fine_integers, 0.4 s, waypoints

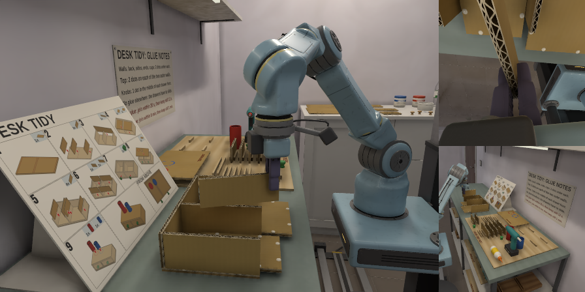R 387 450 995, 0 -1 -100, 32 -95 1, 6. Base. Camera 381 976 1205, 18 -95 -26, -98 -18 -3
38667,45006,99452,30927,5151,-74,584,0,0,0

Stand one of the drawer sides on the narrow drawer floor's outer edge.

38846,52432,98056,31408,611,-44,5,3,-8,0
